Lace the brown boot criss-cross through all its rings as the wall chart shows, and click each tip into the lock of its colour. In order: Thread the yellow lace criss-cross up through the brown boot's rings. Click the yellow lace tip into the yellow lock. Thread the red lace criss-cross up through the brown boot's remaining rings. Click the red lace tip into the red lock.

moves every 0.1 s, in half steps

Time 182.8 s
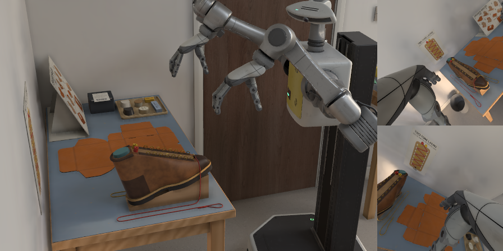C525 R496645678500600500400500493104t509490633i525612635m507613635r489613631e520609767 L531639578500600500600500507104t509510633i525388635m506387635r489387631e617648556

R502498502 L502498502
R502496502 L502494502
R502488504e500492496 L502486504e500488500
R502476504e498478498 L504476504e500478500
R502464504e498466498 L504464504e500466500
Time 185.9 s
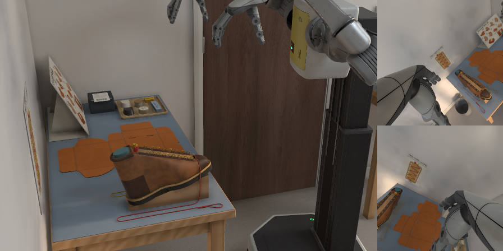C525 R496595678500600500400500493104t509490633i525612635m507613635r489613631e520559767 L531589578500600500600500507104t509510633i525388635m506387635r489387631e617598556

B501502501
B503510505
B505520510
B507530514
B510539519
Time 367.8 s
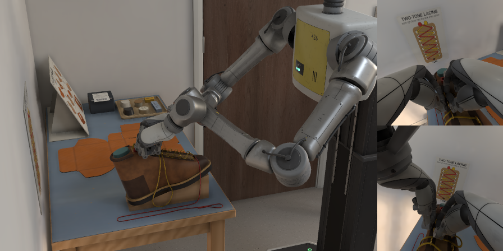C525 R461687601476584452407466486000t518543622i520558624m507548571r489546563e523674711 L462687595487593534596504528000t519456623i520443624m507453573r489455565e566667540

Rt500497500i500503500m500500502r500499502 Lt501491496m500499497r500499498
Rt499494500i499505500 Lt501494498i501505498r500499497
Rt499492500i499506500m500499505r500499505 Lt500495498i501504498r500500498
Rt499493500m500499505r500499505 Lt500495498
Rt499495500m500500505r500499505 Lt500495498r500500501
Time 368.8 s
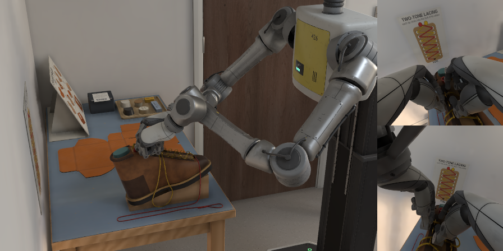C525 R461685602476584452407466486006t517534622i519565624m507547580r489544571e523674711 L462687595486594531596504529000t519456623i520443624m507452570r489454562e566667540

R509462552504494490500t500502500e477466551 L508494488
R506462574507488480500t500502500e466446575 L509494480496500500500
R502464582509486476500e466436583 L511494474
R502470576507486476500e472436575 L515492466
R502476558505488480500 L519484455
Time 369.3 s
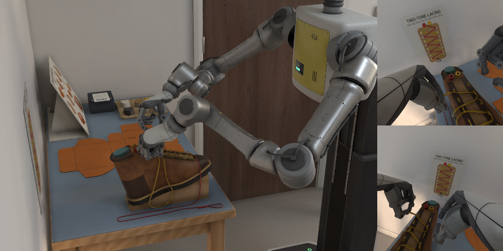C525 R463677620496589455405483475004t517536622i519565624m507547580r489544571e517662729 L465686588486595528596505529000t519456623i520443624m507452570r489454562e568666536

R503482538506492486500 L523474447498500498500
R502488518 L524456437496500498500
L524442429494500496500e511454448
R502498502 L526434421492498494500t500494497
L528430419490498494500t501493497i501506498
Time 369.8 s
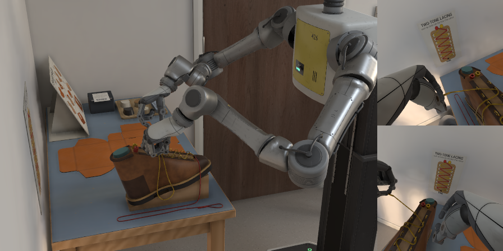C525 R463675624501590457405488473004t517536622i519565624m507547580r489544571e516657734 L471673569489597523595504530000t519456623i520443624m507452570r489454562e573657524

L530430419490500494500t501492496i501507497m500500499r500500499
L530428421492500494500t501491496i501508496m500500498
L528428419492500494500t501490496i501508496r500499498
L528430419490500494500t501489495i502509495
L528430419490498494500t501489495
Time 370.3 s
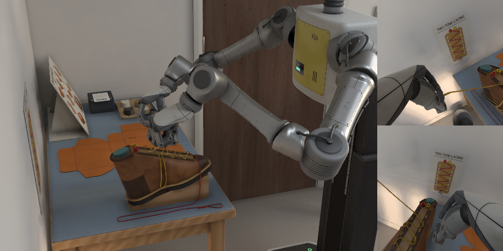C525 R463675624501590457405488473004t517536622i519565624m507547580r489544571e516657734 L478655547493599515596503529000t519456623i520443624m507452568r489453560e579643511

L528430421492498494500t500492496i501506497m500499499
L530430421492500494500t500493497
L530430421490500494500t500495497i500504498m500500501r500501501e523438467
L528430421490500494500t500495497
L528430421490498494500t500495497m500501502r500501502
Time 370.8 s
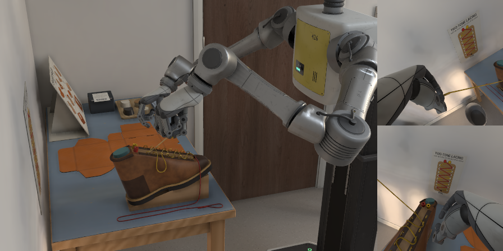C525 R463675623501590457405488473004t517536622i519565624m507547580r489544571e516657734 L484639528497600508595501530000t519456623i520443624m507452568r489454561e585628502

L526436429492498496500t500494497
L522446441494500496500t500493497i501505498
L517458456494500496500t500494498i500504499
L511472472t500493497i501505498
L506486488t500494497i501504498
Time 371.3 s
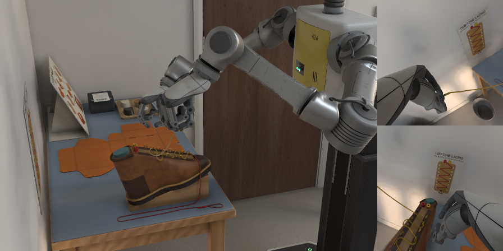C525 R463675623501590457405488473004t517536622i519565624m507547580r489544571e516657734 L489626513500600503595499530000t518456623i520443624m507452569r489454562e589618499

L504492498498500500500t500494497
Lt500494497m500500501
Lt500494497
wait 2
L502498504
R502500504 L502498506
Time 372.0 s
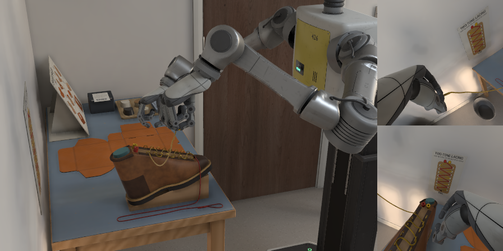C525 R463675623501590457405488473004t517536622i519565624m507547580r489544571e516657734 L490626512500600502595499531000t519456623i520443624m507452570r489454562e590618499

hold
hold
hold
L504492494
L508484484
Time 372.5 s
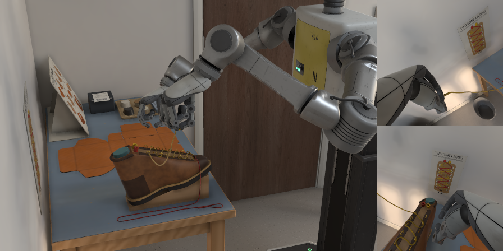C525 R463675624501590457405488473004t517536622i519565624m507547580r489544571e516657734 L490626512500600502595499530000t519456623i520443624m507452570r489454562e590617498

L510482482
L510484484
hold
hold
hold
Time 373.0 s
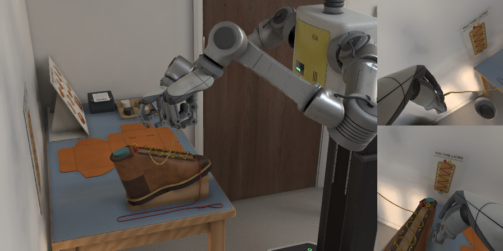C525 R463675624501590457405488473004t517536622i519565624m507547580r489544571e516657734 L491623508500600502595499530000t519456623i520443624m507452570r489454562e591616498

R502494484498500506500 L496506516502500500500
R503490464498500514500 L491516534504500500500
R504486440499502522500 L485530552506500500500
R506484424497502528500 L480538565508498498500
R506482420497502530500 L476544575508500498500
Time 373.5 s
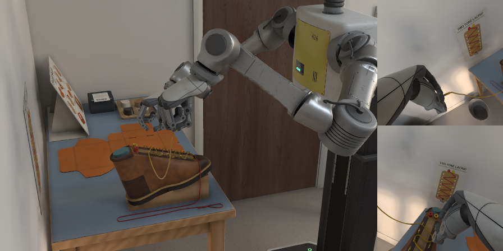C525 R463672610485588456408471474004t517536622i519565624m507547580r489544571e515662723 L487630520501600507595497531000t519456623i520443624m507452570r489454562e587620500

R506482428497502528500e500518430 L474546583508500498500t500493497
R505486446497502522500 L474550587510500498500t501492497i501506497m500499499r500500499
R505492464498500516500 L474550589510500498500t500491497i501507497m500499498r500499499
R504496484 L472550589510500498500t500490496i501508496r500499498
L472548587510500498500t500491496i501507496
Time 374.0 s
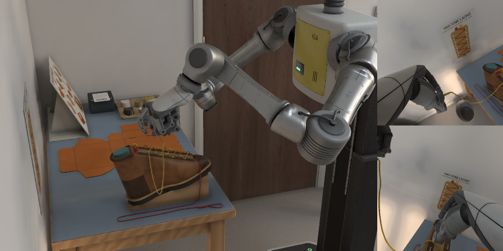C525 R463670598472585455413458475004t517536622i519565624m507547580r489544571e516665711 L479644542504599516595492530000t519456623i519443624m507451568r489453561e576630507

L472550587510500498500t500493496i501506497
L474550585510500498500t500492496i501507496
L474550585510500500500t500494497i501504498
L474550587510498500500t500494497r500500501
L472550587510498498500t500494497m500501501
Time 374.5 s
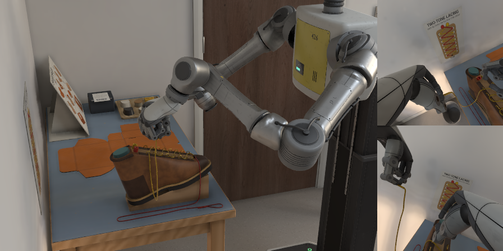C525 R463670599472585455413458475004t517536622i519565624m507547580r489544571e516665711 L472658565506597525594487530000t519456623i520443624m507451568r489453561e566640518

L472550585510500498500t500494497r500501502
L472548585510500500500t500493497i501505498r500501501
L476548583510500500500t500492497i501506497e469528549
L478544575510500500500t500491496m500499499r500499499
L482536565508500500500t500490496i501508496
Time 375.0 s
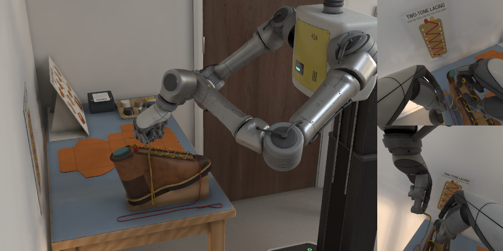C525 R463670599472585455413458475004t517536622i519565624m507547580r489544571e516665711 L465670586508594533594482528000t519456623i520443624m507452569r489454561e558648531

L487526546506500500500t500489495i501509495r500499499
L493516530t500490496i501508496r500500499
L498508516502500500500t500494497i501505498
Lt500495497i501504498r500501500
L502498500t500494497m500501501r500501501
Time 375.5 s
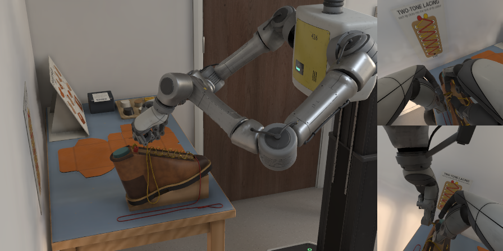C525 R463670599472585455413458475004t517536622i519565624m507547580r489544571e516665711 L463674592509593535594481528000t519456623i520443624m507452568r489454561e555651536

Lt500494497r500501502
Lt500494497m500500502
Lt500494497
L502498500t500494497
L502498498t500494498
Lt500494498
Lt500494497
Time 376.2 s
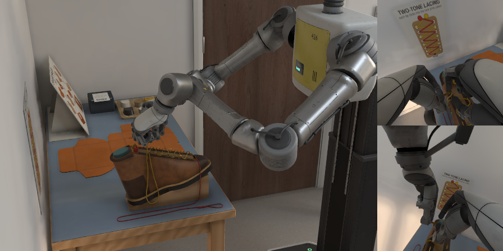C525 R463670599472585455413458475004t517536622i519565624m507547580r489544571e516665711 L463674591508593535594481528000t519456623i520443624m507452570r489455562e556651536

Lt500494497
Lt500494497
R500502498 Lt500494497
R498512494498502500500 Lt500494497
R496518490 Lt500494497
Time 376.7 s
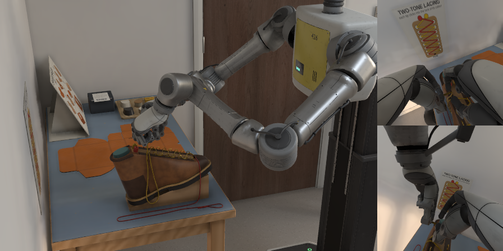C525 R463671598472585455413458475004t517536622i519565624m507547580r489544571e516666710 L463674591508593535594481528000t519456623i520443624m507452570r489455562e556651536

R496518490 Lt500494497
R498512494498500502500 Lt500494497
R500506498 Lt500494497
Lt500494497
Lt500494497
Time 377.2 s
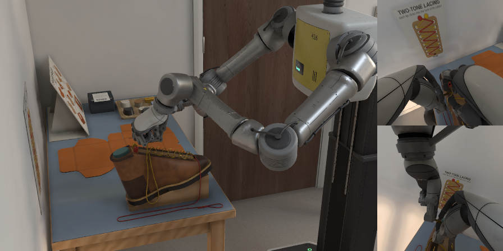C525 R462674596472584454413457476004t517536622i519565624m507547580r489544571e518668709 L463674591508593535594481528000t519456622i520443624m507452570r489455562e556651536

Lt500494497
R502498502 Lt500494498
Rt500501500i500498500 Lt500494498
Rt501504500i500495500 Lt500494497
Lt500494497
Rt501505500i501495500 Lt500494497
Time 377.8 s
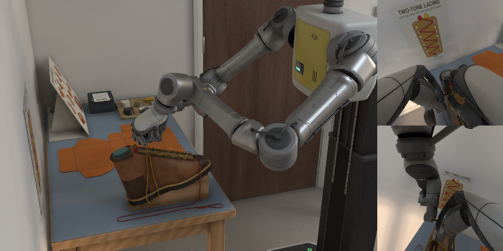C525 R462674596472584454413457476000t518539622i519562624m507547580r489544571e518668709 L463674591509593535594481528000t519456623i520443624m507452570r489455562e556651536

Rt501504500i501495500 Lt500494497
Rt501504500i501495500 Lt500494497
Rt501504500i500500499 Lt500494497
Rt500502499i500497498 Lt500494497
Rt500504498i500494497m500500498r500500498 Lt500494497
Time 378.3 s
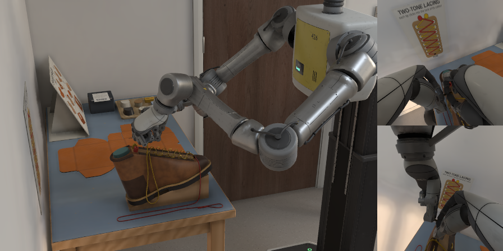C525 R462674596472584454413457476000t518543622i519558624m507547580r489544571e518668709 L463674591509593535594481528000t519456623i520443624m507452570r489455562e556651536

Ri501494498m500500496r500500497 Lt500494497
Rr500500497 Lt500494497
Rt500505498m500500497r500500497 Lt500496498i501503498
Rt500506498m500500497r500501497 Lt500499500i500501500
Rt501507497i501494497m500500497r500501497 Lt500501500i500499500
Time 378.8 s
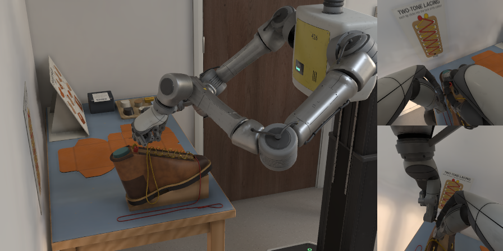C525 R462674596472584454413457476000t518543622i520557623m507547574r489544566e518668709 L463674591509593535594481528000t518456623i520442624m507452570r489455562e556651536

Rt501508497i501493497m500500497r500501497
Rt501508496m500500497r500501497 Lt500501500i500499500
Rt500505498i500496498m500500497r500501497 Lt500501500i500499500
Rt500504498m500501498 Lt499504500i499496500m500501504r500501503
Lt499507500i499493500m499501506r500501506
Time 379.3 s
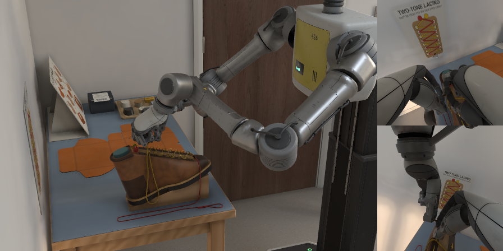C525 R462675596472584454413457476000t518543622i520557624m507548570r489546562e518668709 L463674591508593535594481528000t518458623i520440624m507452571r489455563e556651536

Rt500505498r500500501 Lm499500506r500501506
Rt500505498i500497499 Lm500500502r500501505
Lm500500502r500501503
Lm500500502
Lr500500501
Lm500500502
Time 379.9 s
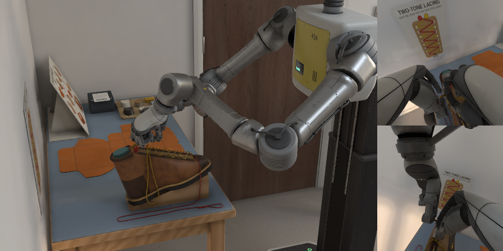C525 R462674596472584454413457476000t518542622i519557624m507548570r489546563e518668709 L463674591509593535594481528005t517464623i519434624m507452578r489457571e556651536

L502496500
L504482490
L505470478m500500501
L507468464498508504500
L509474456496516508500
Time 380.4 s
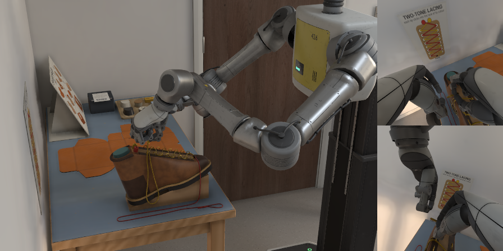C525 R462674597472584454413457476000t518542622i519557624m507548570r489546563e518668709 L464669585508594534595483525005t517464623i519434624m507453580r489457571e557648533

R502496502502498506500 L507484468496526512500
R500494504506494512500 L504494484496532514500
R498494506510490518500 L500496494496534516500
R496492510515488524500 L498494496494534518500
R496492510517484528500e485478522 L500496498494536518500
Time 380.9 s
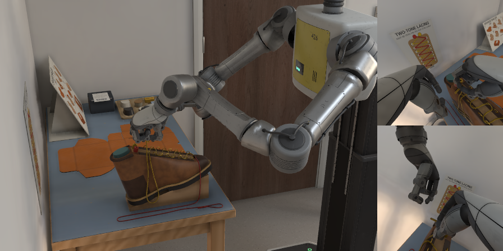C525 R461673598464583458420449467000t518543622i519557624m507548570r489546563e516666712 L464667581504596529600496499005t517464623i519434624m507453580r489457571e561647527

R496490510517484530500e483476524 L502496496496536518500
R496490510517484532500t500506498e487478522 L502496496496534516500
R498492510517484532500t500505498 L500496496496534516500
R496492510517482530500t500505498 L500496498496534516500
R496492512517482530500t500505497 L500498500494534518500
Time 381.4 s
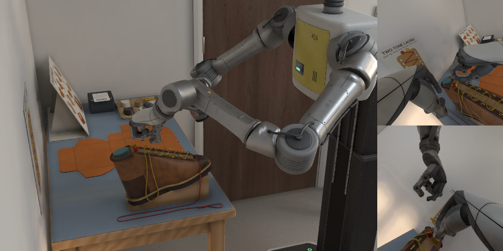C525 R458671600446576465446436446000t518543622i519557624m507548570r489546563e513661718 L463667580497597524593511464005t517464623i519434624m507453580r489457571e564645523

R496492510517482532500t500505497 L498498500494536518500
R496492510517484532500t500506497i501496498m500500499r500500499 L498500500496536516500
R496492510517484530500t500507497i501495497 L498498502496534516500
R496492512517484530500t500507498i501496498m500500498r500501498e489476520 L498498504494534516500
R496494512517482530500t500505498i500497499m500500499r500500499e491476520 L496500504494536516500
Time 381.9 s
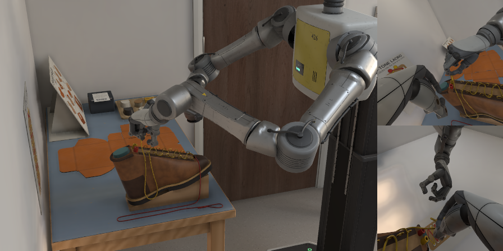C525 R456669603430564467474435429000t518543622i520557624m507548568r489546561e511656724 L461667580490597521574522436005t517464623i519434624m507453580r489457571e564643522

R494494512517482530500t500505498m500500501 L496500506496536518500
R496494510519482532500t500506497i501496498r500500501 L496500506496534518500
R498496508519484532500t500507497i501495497m499500500 L496502506494534516500
R498498506517484530500t500508497i501494497m500500499r500500499 L494502508494536516500
R498498506517484530500t500508496i501493496r500500499 L494502510494536516500
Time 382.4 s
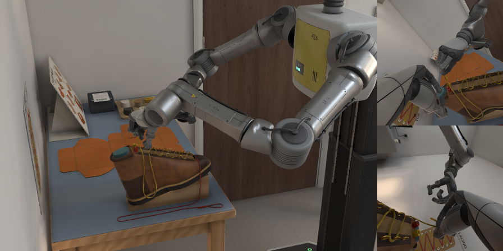C525 R455668605420548465502445417000t518543622i519557624m507548569r489546561e511652728 L459668582481596522545528415005t517464623i519434624m507453580r489457571e561642524

R498500508517482530500t500509496i501492496 L494502510494536516500
R500502506517482530500t500510496 L494502510494534516500
R500502504517484532500t500510496e506508506 L494502510494534516500
R500502502517484532500t500510496 L494502510494534516500
R500504502517482530500t500510495 L494502508496532516500
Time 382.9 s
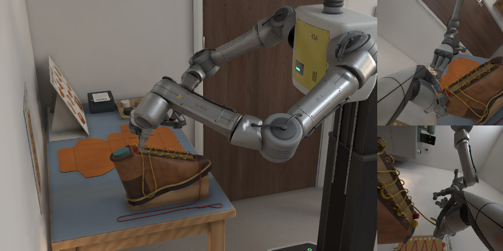C525 R454668605414530459529463412000t518543622i519557624m507548568r489546561e512653731 L457669584474593525512528405005t517464623i519434624m507453580r489457571e555641529

R504504500517482530500t500510495e546574487 L496502508496528514500
R504506500519484530500t500510495 L498500506496520510500
R502508504519484530500t500510496 L500500504496514506500
R504506504519484530500t500510496
R504506500517484532500t500510496 L502498500500502500500
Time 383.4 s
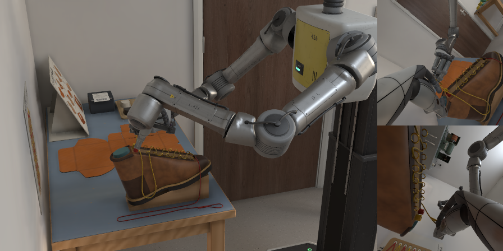C525 R454670605415514450549489414000t518544622i519557624m507548568r489546561e527675725 L456670585471592526497527404005t517464623i519434624m507453580r489457571e551639533

R502504498515486530500t500510495
R502506500513486526500t500509495
R500506500513490520500t500508496i502493497m500501499
R500508500508494514500t499507496i501494497r500501499
R498512498504496508500t499504498i500497499
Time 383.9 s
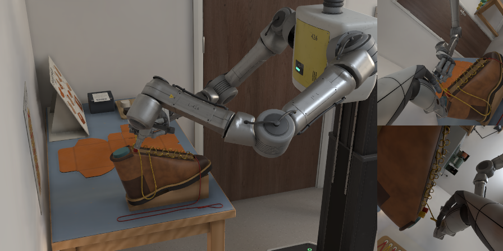C525 R454672605418504442558508419000t518543622i520557624m507549567r489547560e530679721 L455670585471592527497527404005t517464623i519434624m507453580r489457571e551639533

R498518498t499504498m500499501r500500501
R498512500t499505498m500499502r500499502
Rt499505498
Rt499505498m500500502
R502498500t499505498
Rt499505498
Rt499504498 Lt501491500i499491503m500501505r500500502
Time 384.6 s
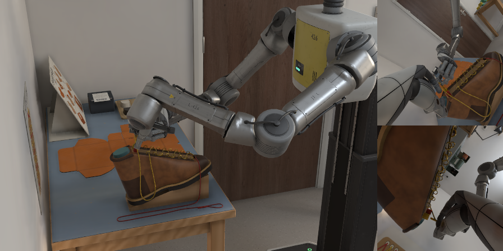C525 R453674605419504442558509419000t518543622i519557624m507548570r489546562e532680719 L455670585471592527497527404005t517464623i519434624m507453580r489457571e551639533

Rt499504498 Lt505470500i497457505m498490533r500501517
Rt499504498 Lt510447490i503430494m496444555r497473551
Rt499504498r500500501 Lt510447482i507430479m498396532r493417550
Rt499504498 Lt508462479i511457476m500400496r493395517
Rt499504498 Li508482486r496422485
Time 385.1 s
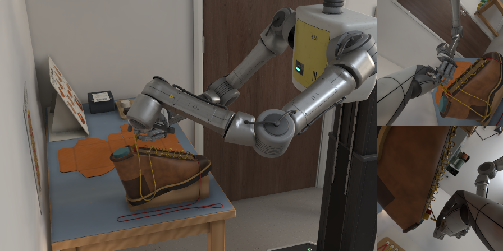C525 R453674605419504442558509419000t518543622i519557624m507548570r489546563e532680719 L455670585472592527497527404034t528404609i524352611m504357628r483380629e551639533

Rt499505498 Lt502494494i504495496m501483487
Rt499505498 Lt499503501i498507508m500501500r499491491
Rt499504498 Lt498513502i491540527m499538519r500520512
Rt499504498 Lt496530496i490574530m500592507r504576514
Rt499504498 Lt494548484i494581517m502599467r508602478
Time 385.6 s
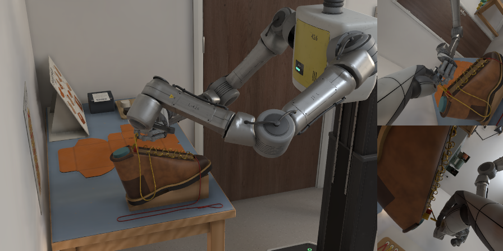C525 R453674605419504442558509419000t518543622i519557624m507548570r489546563e532680719 L455670585471592527497527404007t528410603i519387634m504388635r482381627e551639533

Rt499504498 Lt495539485i500562501m503566450r507577449
Rt499504498 Li502531496m502521464r504529451
Rt499504498 Li500508498m501503489
Rt499504498 Lt500502499i500502500m500501494r500500492
Rt499504498 L504498504t500504498i500502500m500500495
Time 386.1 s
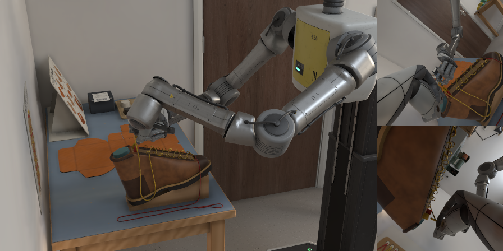C525 R453674605419504442558509419000t518543622i519557624m507548570r489546563e532680719 L455670585471592527497527404000t523449589i518445635m507453585r489457573e551639533

R502502500t499505498 L502496512498494500500i501504499r500500499
R500508500500500498500t499505498 L501494524496488500500
R500510500t499504498 L501490538496480500500
R500508500500500498500t499504498 L501488550494474500500
R500506500t499504498 L504488558494470500500e500502500
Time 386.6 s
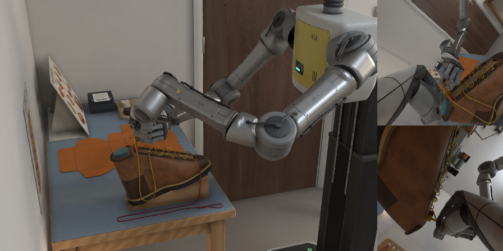C525 R452677604419505442558508419000t518543622i519557624m507548570r489546563e533681718 L455668592469593519510523403000t522453587i519450634m507453580r489457571e552641533

R500506500t499505498 L502488562494470500500e496502506
R500508500t499505498 L499494556494472500500
R500508500t499505498 L497506544496478500500
Rt499505497i501497498 L495516524498488502500
Rt499506497i501496498r500500499 L494522508
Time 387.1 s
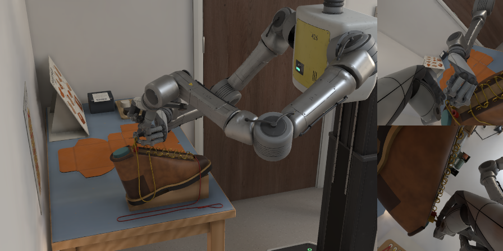C525 R452678604419505442558508419000t518543622i519557624m507548570r489546563e533682716 L454669604467594508530519407000t522453587i519450634m507453580r489457571e551643535

Rt499507497i501495497m499500499 L498514498
Rt499507497i501494497r500500498 L502504498
Rt499508497i501493497m500500498
Rt499510496i501492496
Rt499509496i501493496 L502500500
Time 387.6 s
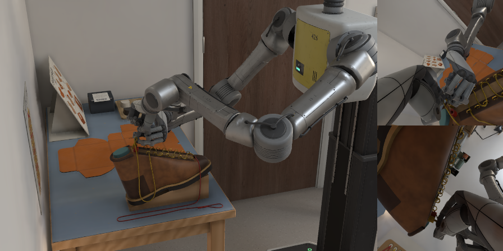C525 R452678604419505442558508419000t518543622i519557624m507548568r489546561e533682716 L453671604466594508530519407000t522453587i519450634m507453580r489457571e552644536

R502500500t499507497i501495498 L500506500
Rt499506497i501496498 L498512500
Rt499505498i501497499 L496514498
Rt499504498i500498499m500500502r500500501 L496512498
Rt499503499m500500503r500499502 L498514498i499498501
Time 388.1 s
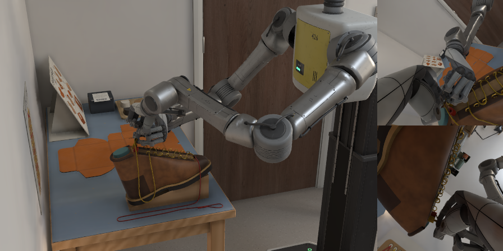C525 R452678604419505442558508419000t518543622i520557624m507548569r489546561e533682716 L452673604466594508530519407000t522453587i519451634m507453580r489457571e552645536

Rt499503499m500500503r500499503 L498518498
Rt499502499m500500503r500499503 L496522498i499497501
Rt500503499m500499503 L496524498
Rr500500502
Rm500500502 L498520496i499496501
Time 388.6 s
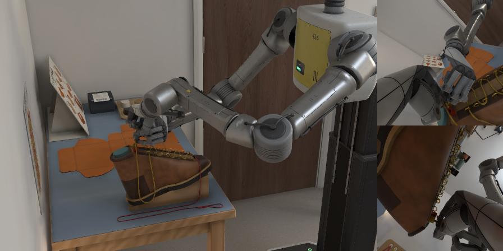C525 R452679604419505442558508419000t518543623i519557624m507547573r489545565e534682716 L452674604465593509530520407000t522453587i519451634m507453580r489457571e551645537

Rr500500502 Li499495502
L498518496
Rm499500501 L502506498
L508490498i499494502
Rr500499500 L514470498i499494502
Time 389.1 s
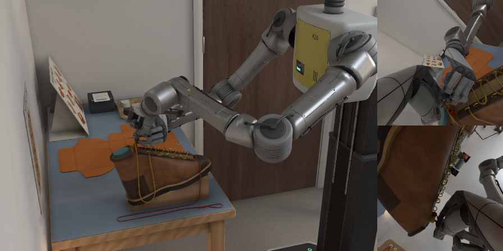C525 R452679604419505442558508419000t518543623i519557624m507547575r489545567e533682716 L452673604466594508530519407000t522453587i519449634m507453580r489457571e552645536

Rm500500501 L516456496500504500500
R504492502t500502499 L515462478502514500500i499500500
R506488502 L513482458504524500500i501503499
R506484502 L509500444508530500500i501504499
R506482502 L504508440508530500500
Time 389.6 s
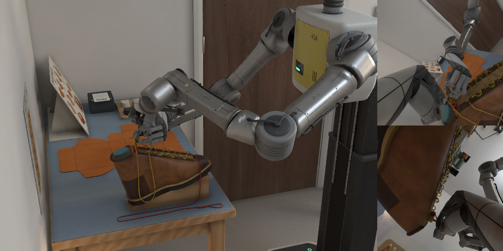C525 R452677604419506442558508419000t518543623i519557624m507547575r489544567e533681717 L455667596467593516516522404000t522453587i519447635m507453580r489457571e553640532

R506484502 L505512446506528500500
R506486502 L505510454506524500500
R506490502 L503506468504518500500
Rr500500501 L501502480502512500500
L502500490
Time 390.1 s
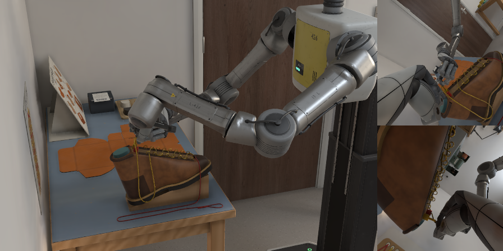C525 R453675604419505442558508419000t518543622i519557624m507547575r489544567e531680719 L455670586471592526497527404000t522453587i519448635m507453580r489457571e551638532

hold
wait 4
Rt500499500i500500499m500500502r500500501
Rt499496500i499505500r500500502
Rt499493500i499508500m500499503r500500503
Rm500500502r500500503
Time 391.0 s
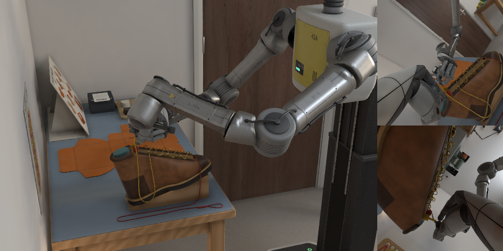C525 R453675604419505442558508419000t518540622i519561624m507547577r489544570e531680719 L455670585471592526497526404000t522453587i519448635m507453580r489457571e551638532

Rm500500502
Rm500501502
hold
R504498502
R514496512
R527496519
